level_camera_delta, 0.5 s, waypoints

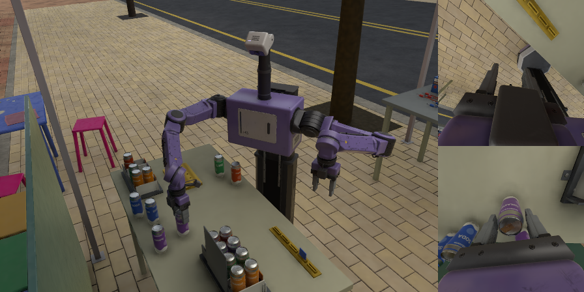R -213 956 1114, 0 100 0, 62 0 -78, 59. L 353 830 1085, 0 100 0, -82 0 57, 53. Base. Camera 1057, -3 49 87, 100 6 0

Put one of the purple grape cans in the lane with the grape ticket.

R500500500500500500482 L500500500500500500500 B500500500
